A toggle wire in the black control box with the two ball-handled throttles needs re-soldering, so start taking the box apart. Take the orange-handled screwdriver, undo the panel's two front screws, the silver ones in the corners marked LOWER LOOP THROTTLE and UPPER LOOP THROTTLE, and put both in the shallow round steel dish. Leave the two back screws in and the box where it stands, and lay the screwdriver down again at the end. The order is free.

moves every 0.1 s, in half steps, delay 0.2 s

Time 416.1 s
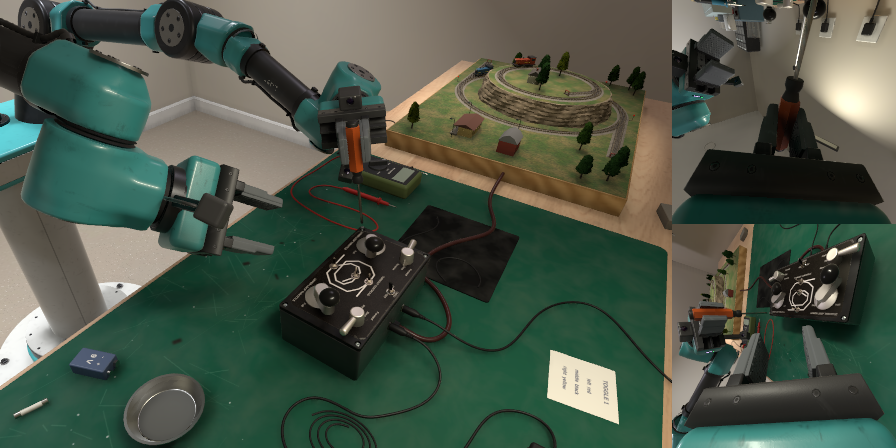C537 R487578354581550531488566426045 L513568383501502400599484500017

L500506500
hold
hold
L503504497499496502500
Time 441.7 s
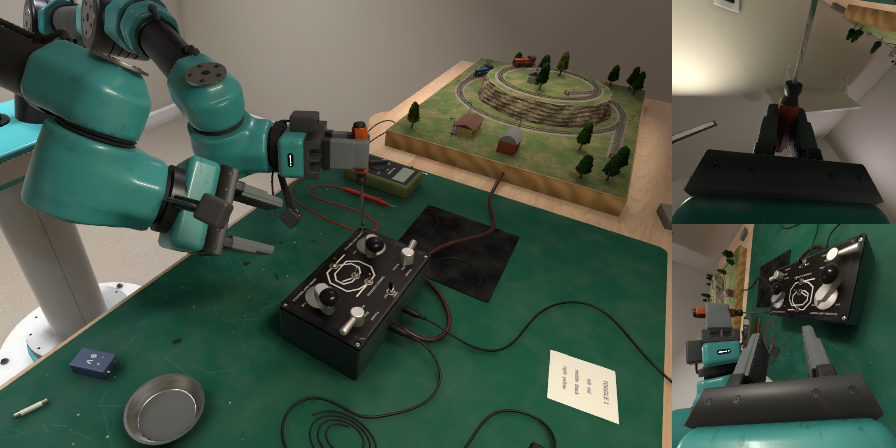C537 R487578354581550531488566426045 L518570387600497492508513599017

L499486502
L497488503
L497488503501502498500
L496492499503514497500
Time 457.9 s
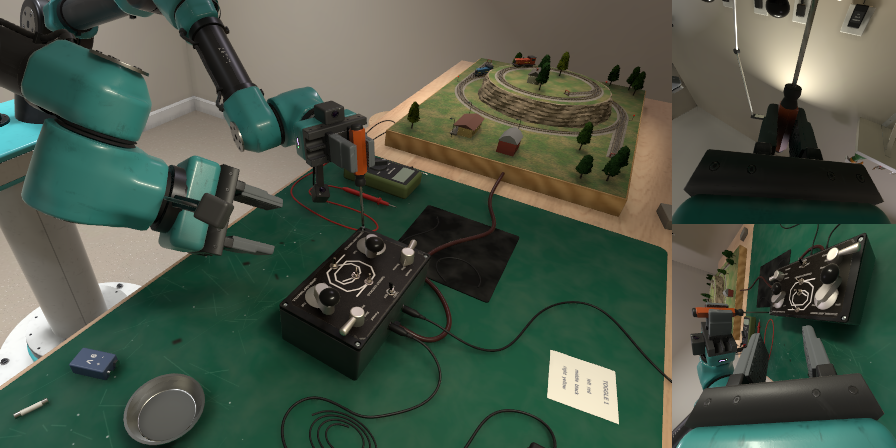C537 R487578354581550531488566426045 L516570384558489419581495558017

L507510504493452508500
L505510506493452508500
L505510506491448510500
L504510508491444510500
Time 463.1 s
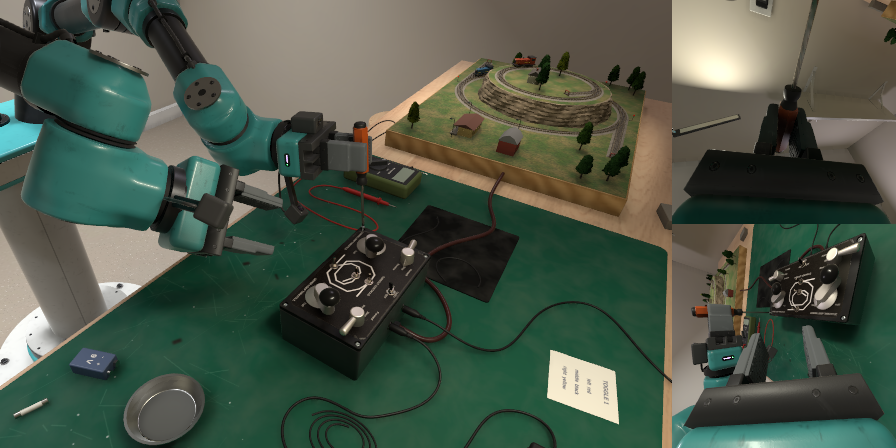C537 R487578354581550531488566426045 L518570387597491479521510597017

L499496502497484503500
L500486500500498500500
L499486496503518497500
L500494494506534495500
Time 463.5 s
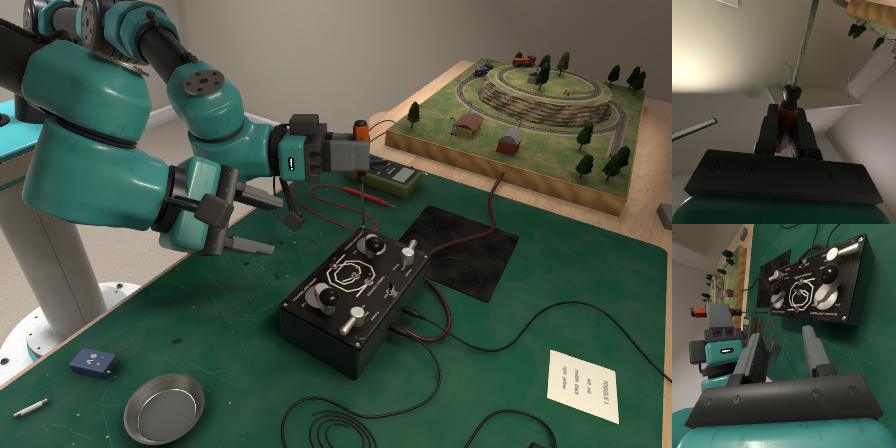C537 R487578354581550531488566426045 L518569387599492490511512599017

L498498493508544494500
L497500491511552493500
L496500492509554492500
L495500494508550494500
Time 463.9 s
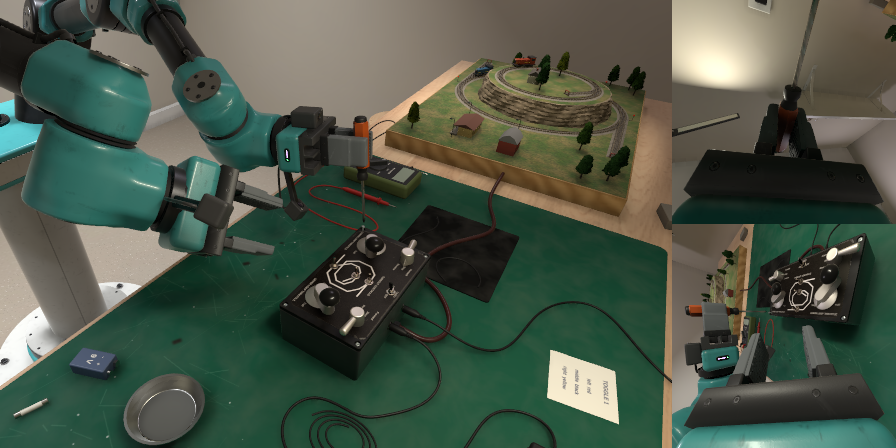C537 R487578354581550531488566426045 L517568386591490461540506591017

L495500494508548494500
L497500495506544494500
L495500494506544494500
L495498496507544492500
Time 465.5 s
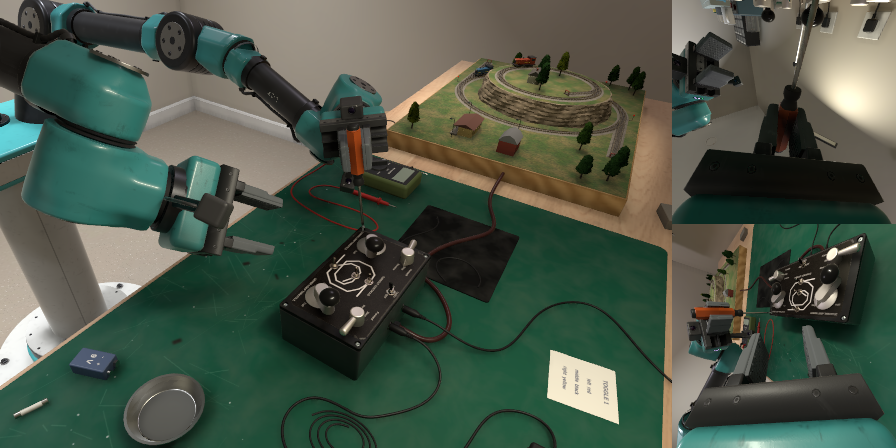C537 R487578354581550531488566426045 L513570383501496400599484501017

hold
L503510499499494502500
L504510501497488503500
L504508499497478503500
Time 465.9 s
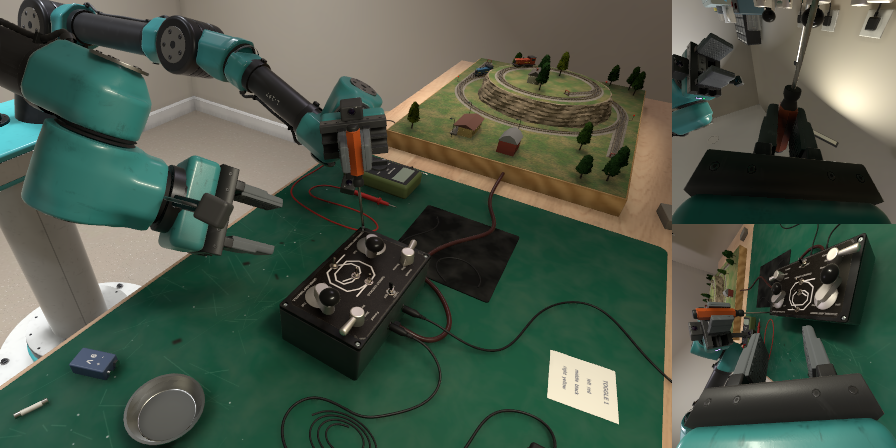C537 R487578354581550531488566426045 L513570383502495400599484503017

L507508498496466505500
L506508500494458506500
L506508500494456506500
L508508500493454508500
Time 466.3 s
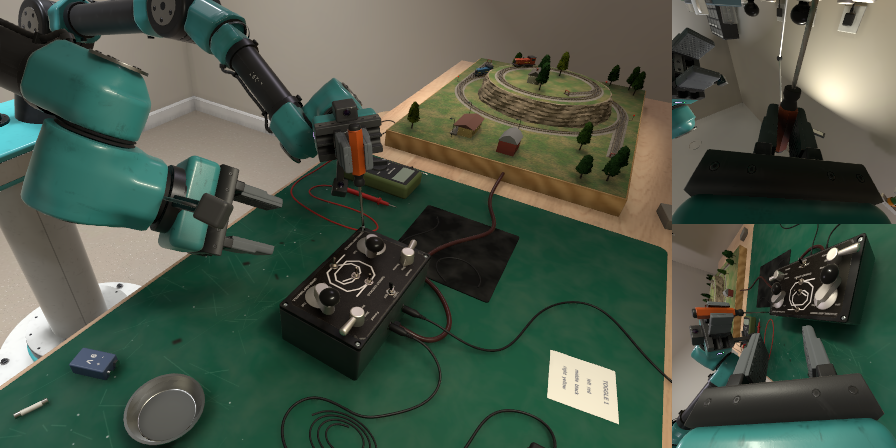C537 R487578354581550531488566426045 L514570383525492403596488525017

L508508502493454508500
L508508502493454508500
L508508502493454508500
L505510504493452508500
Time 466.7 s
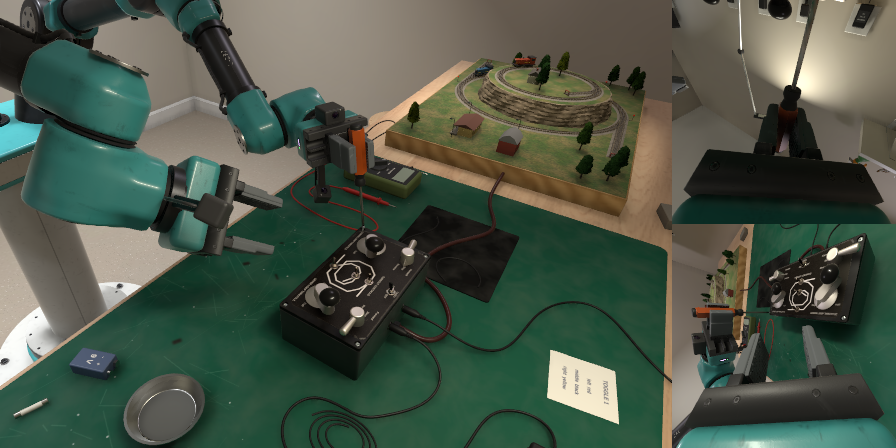C537 R487578354581550531488566426045 L516570384555489417583494556017

L505510504493452508500
L505510504493452508500
L505510506493450508500
L506510506491446510500
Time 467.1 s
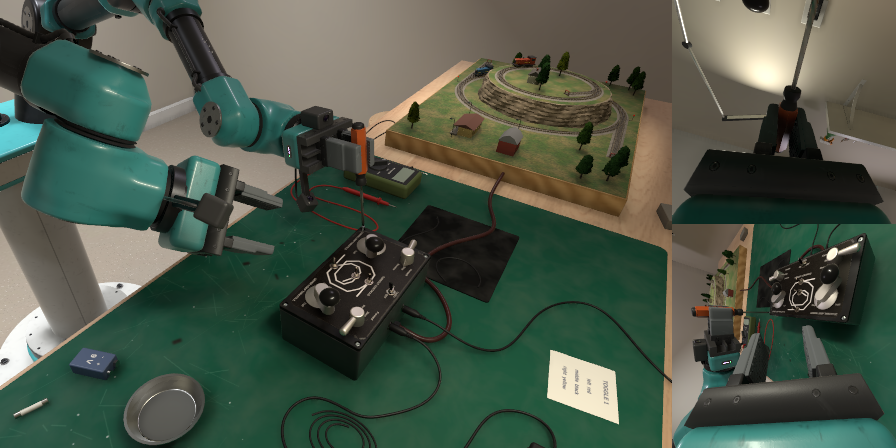C537 R487578354581550531488566426045 L517570385583488446555503584017

L506510508491442510500
L504510508491444510500
L501510504494456506500
L501508504494470505500
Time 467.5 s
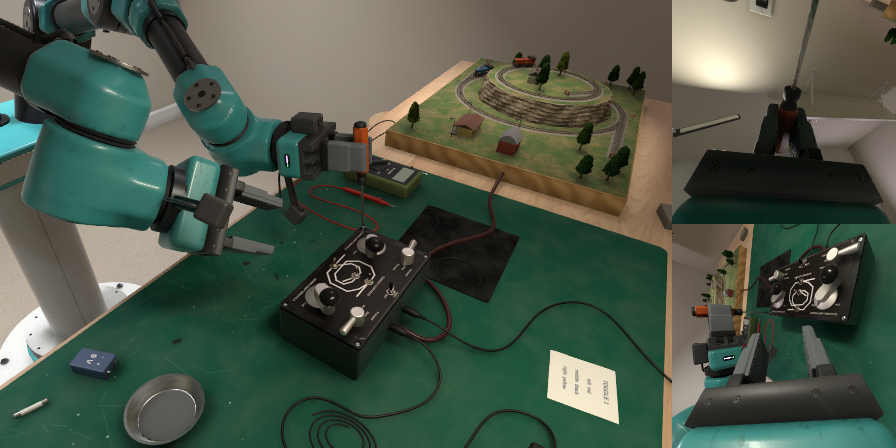C537 R487578354581550531488566426045 L518571387597491479521510597017

L499496502497484503500
L500486500502500501500
L499486496503518497500
L500494494506534495500
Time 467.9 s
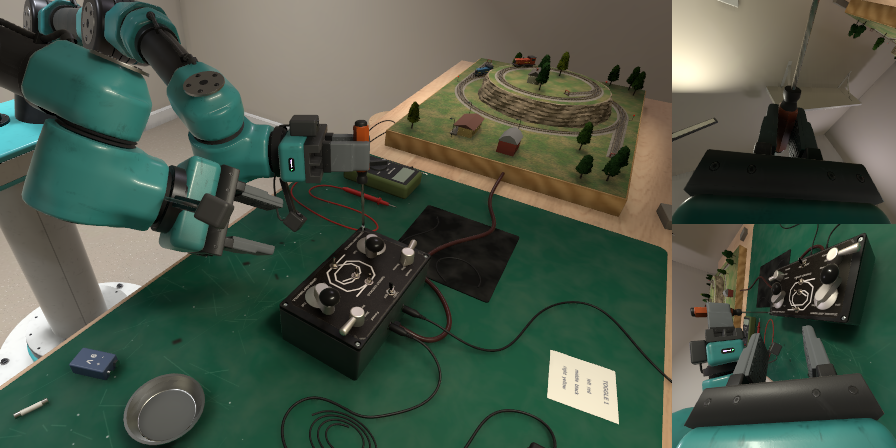C537 R487578354581550531488566426045 L518569387599493492509512599017

L499498491508544494500
L496498492508552494500
L496500492509552492500
L496500492509550492500
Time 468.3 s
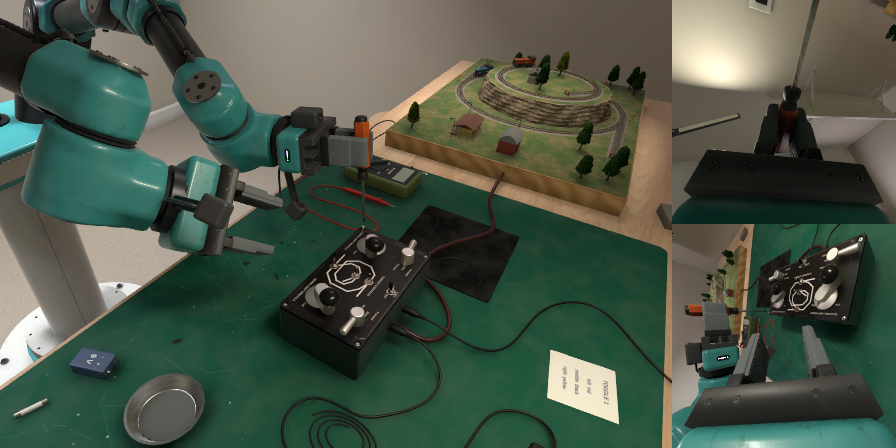C537 R487578354581550531488566426045 L517568386592490461540506592017

L496502492508548494500
L497498497508546494500
L494500494506544494500
L495498496507544492500
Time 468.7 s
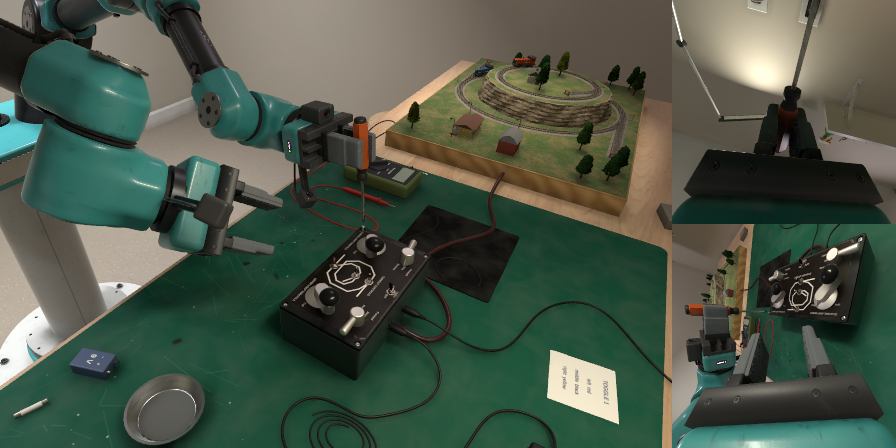C537 R487578354581550531488566426045 L517568384571490430570499571017

L495500496507544492500
L494500498506544494500
L492502498506544494500
L494500498504544493500
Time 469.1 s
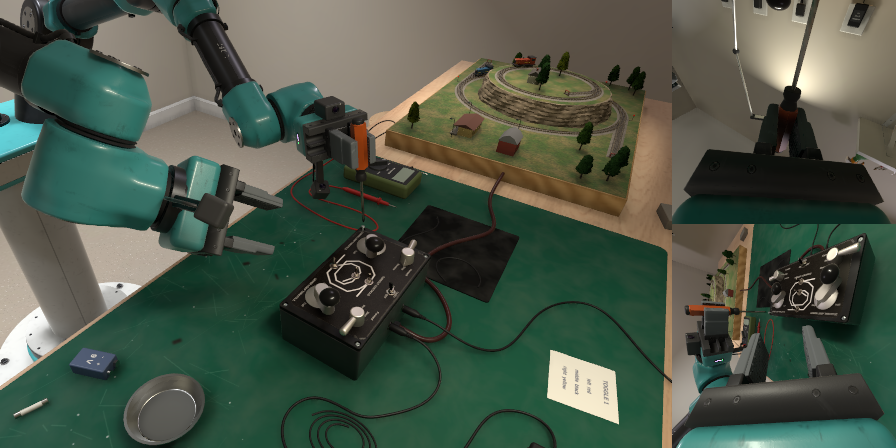C537 R487578354581550531488566426045 L515568383540492409591491541017

L494502498504542493500
L494504500504542493500
L496504501504536493500
L497506501504524495500
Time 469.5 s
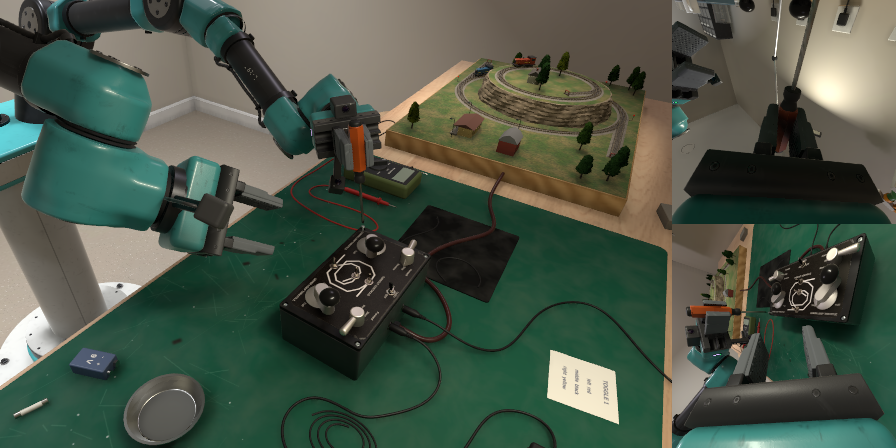C537 R487578354581550531488566426045 L514569382513495401598486514017

L497508501501514498500
L497514501
L499514502
hold
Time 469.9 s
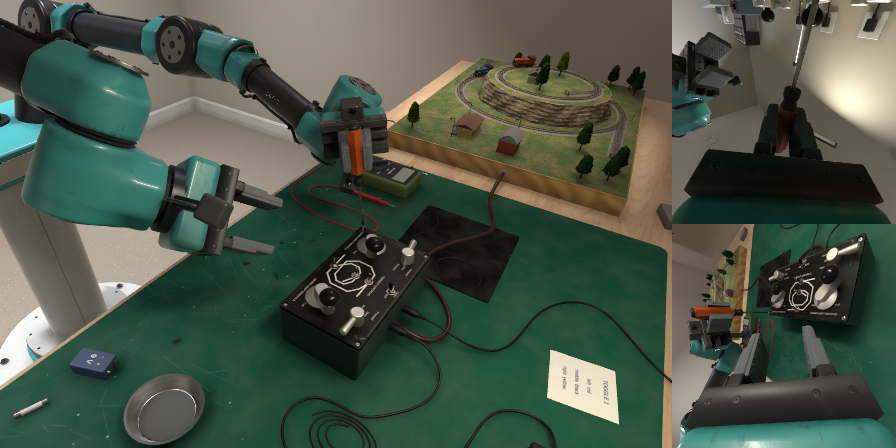C537 R487578354581550531488566426045 L513570383501496400599484502017

hold
L503510499499496502500
L503510499497488501500
L503508499497478503500
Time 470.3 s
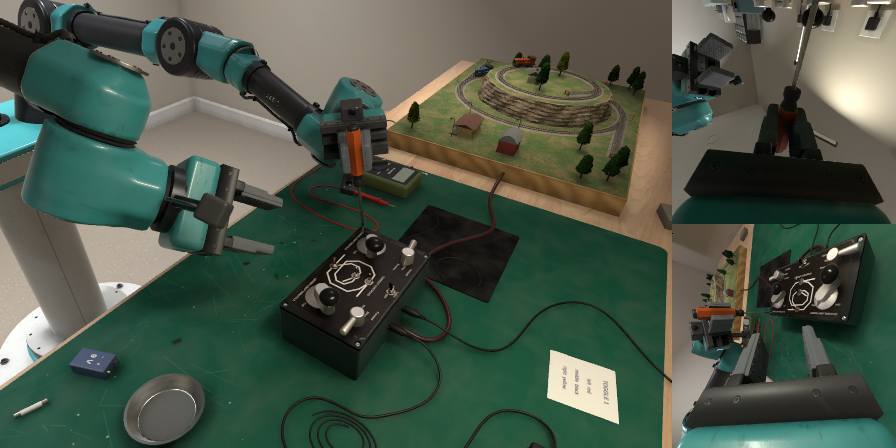C537 R487578354581550531488566426045 L513570383502495400599485503017

L504508499496468505500
L506508500494462506500
L506508500494458506500
L508508500493456508500
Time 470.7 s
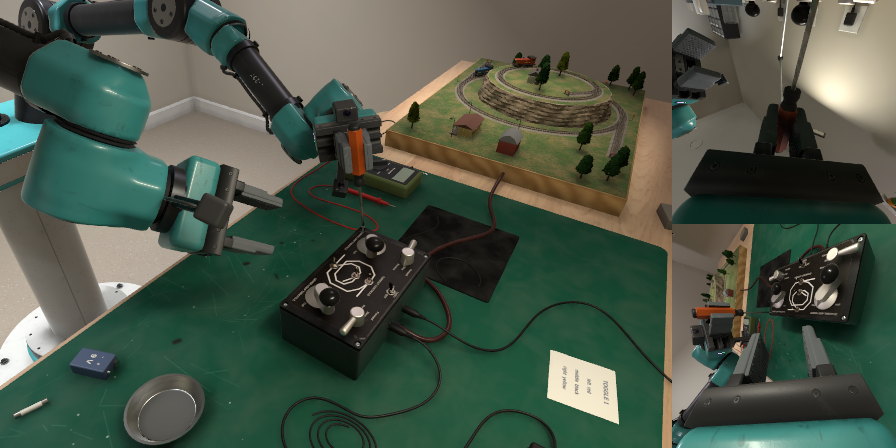C537 R487578354581550531488566426045 L514570383527491404595488528017

L508508500493454508500
L508508502493454508500
L506508502493452508500
L506510502493452508500
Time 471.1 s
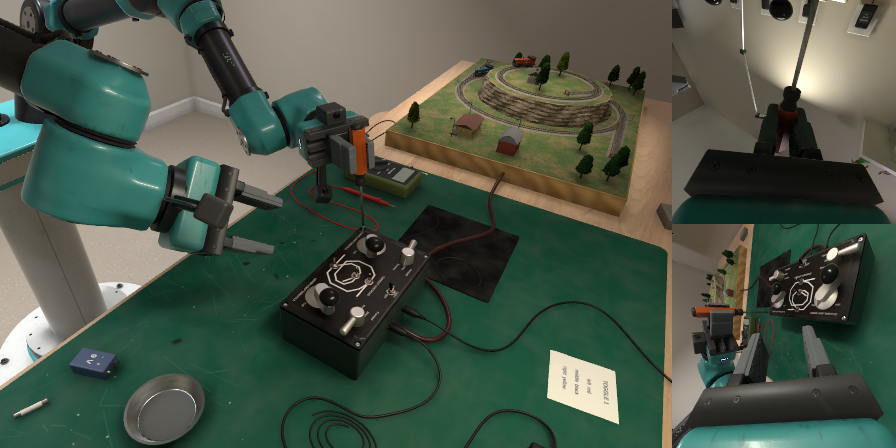C537 R487578354581550531488566426045 L516570384554488416584494554017

L505510504493452508500
L506510506493452508500
L505510506493452508500
L505510506491448510500
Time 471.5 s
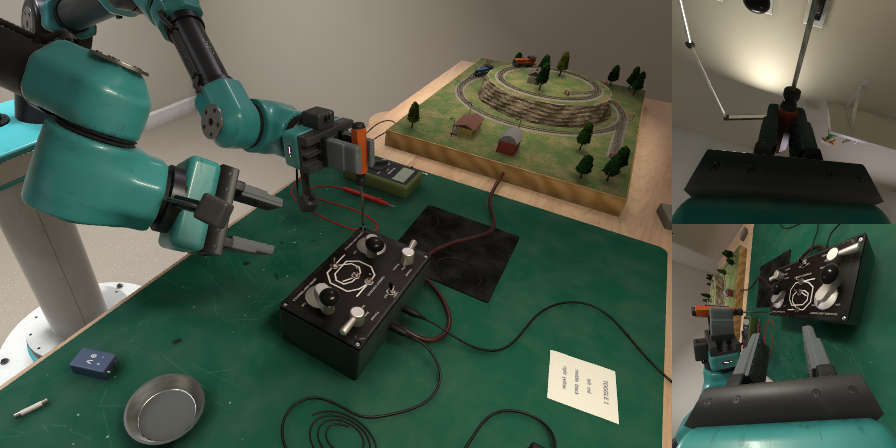C537 R487578354581550531488566426045 L517570385580488441560501580017

L505510506491442510500
L504510508491442510500
L502510507493454508500
L501508504496468505500
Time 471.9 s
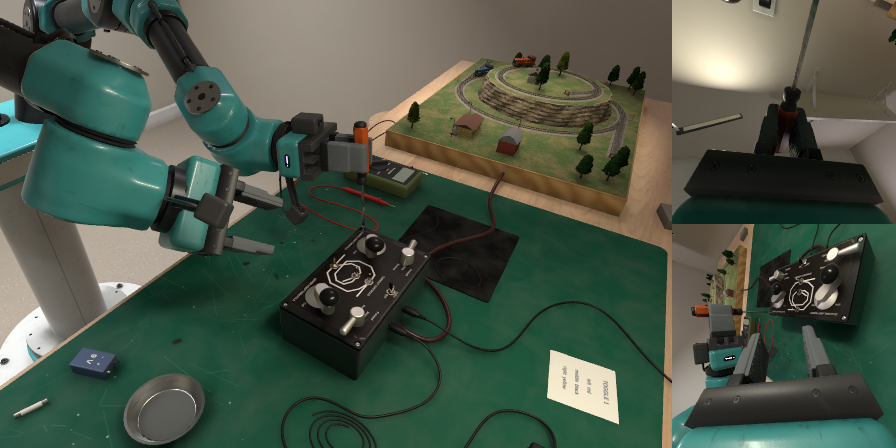C537 R487578354581550531488566426045 L518571387597491478522510597017

L499498502497482503500
L500488500
L498484499
L498488499
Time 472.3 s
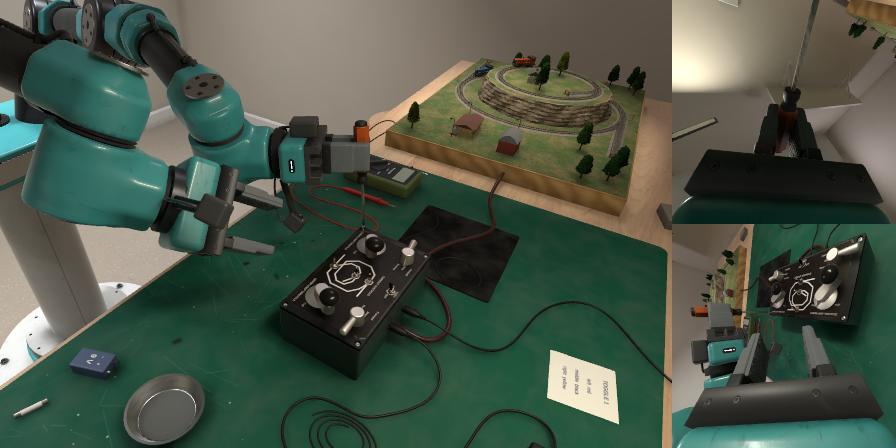C537 R487578354581550531488566426045 L518570387600493494507513599017

L497490503
L495488503502502501500
L496490499503516497500
L499494496506532495500
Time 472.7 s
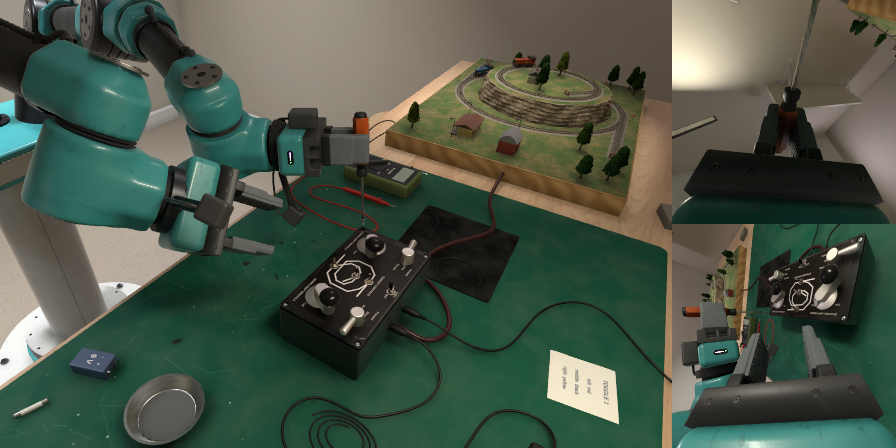C537 R487578354581550531488566426045 L517567387599492491510512599017

L499496496508544494500
L496498492508550494500
L496500492508552494500
L498500493509550492500
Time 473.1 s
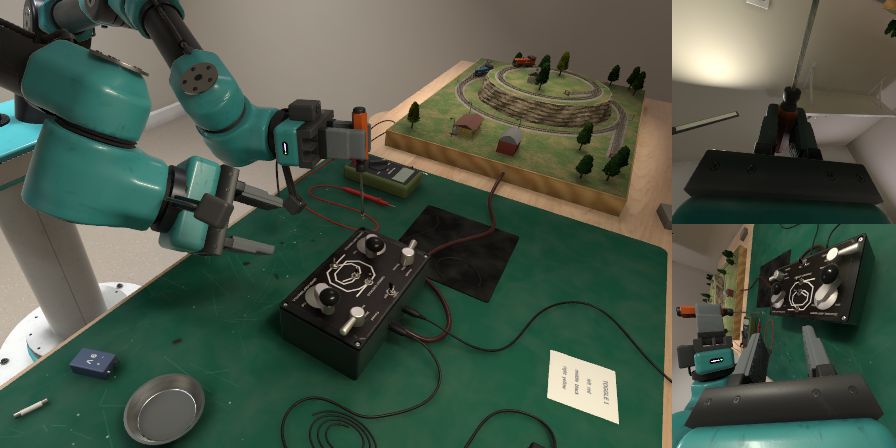C537 R487578354581550531488566426045 L517566386592490463538507592017

L496500492509548492500
L494502494508546494500
L495498496506544494500
L495500494506544494500
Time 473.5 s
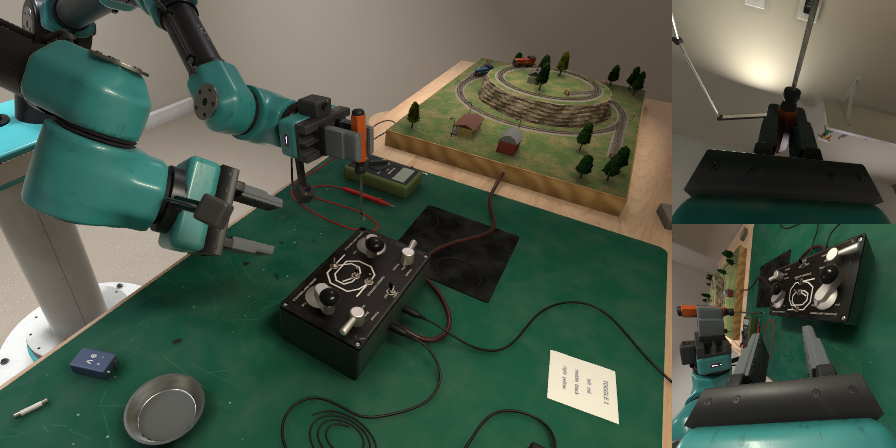C537 R487578354581550531488566426045 L516566385572489431569499573017

L495500496507544492500
L495500496507544492500
L495500496504544493500
L492498498504546493500
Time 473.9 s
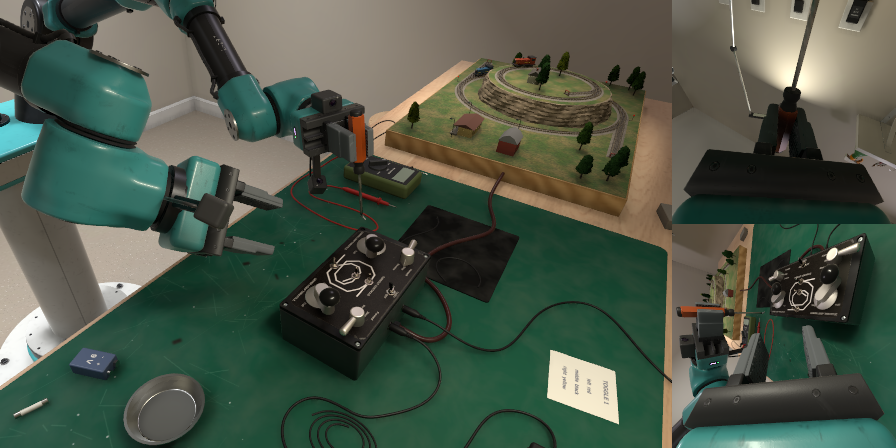C537 R487578354581550531488566426045 L515566384546491412588492546017

L492500500506546494500
L494500500506544494500
L496502501504536493500
L497502501502526494500
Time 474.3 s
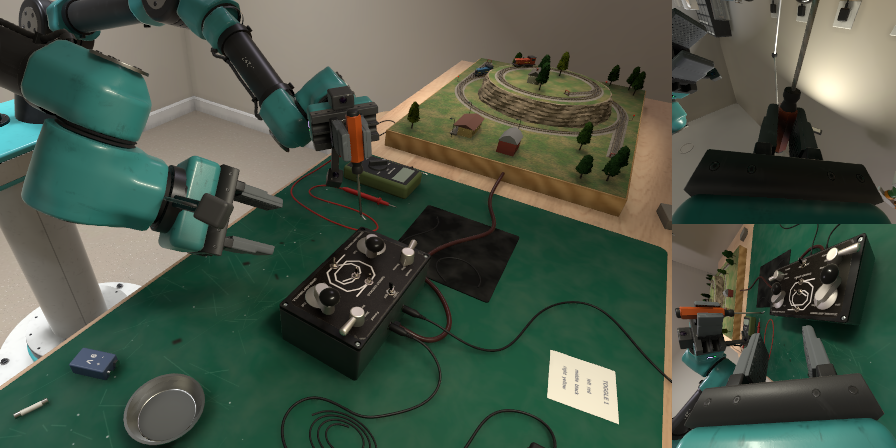C537 R487578354581550531488566426045 L513566383514495401598487514017

L497500501501514498500
hold
hold
hold
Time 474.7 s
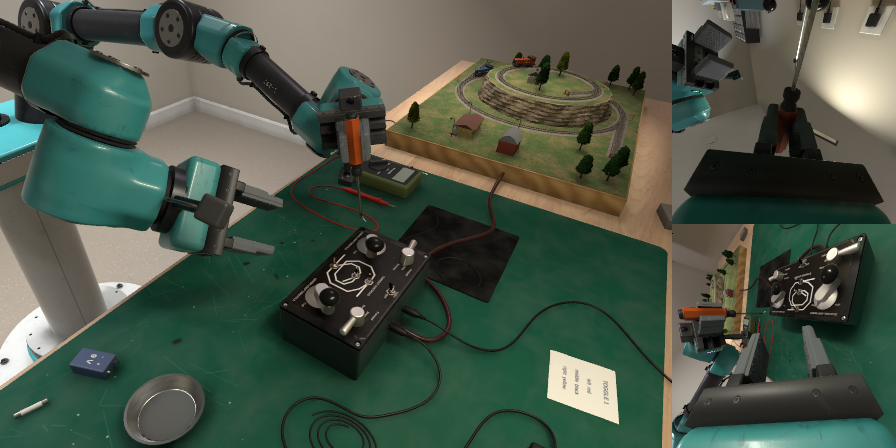C537 R487578354581550531488566426045 L512566383502496400599485502017

R499500502498498499486 L499496502
R494500505485488495500 L492488506
R487498507468476488500 L481478509502500501500
R481496507450464478500 L464470508504500501500
